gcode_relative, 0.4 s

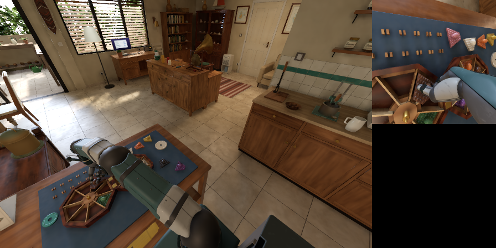R 639 187 921, -53 44 -72, 31 -69 -65, 0, tips 51 43 119, 21 49 121, 5 40 64. Base. Camera 2 113 1650, 57 -55 -61, -70 -72 0

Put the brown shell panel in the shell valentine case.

G91 G1 X-2.5 Y2.5 Z-5.9
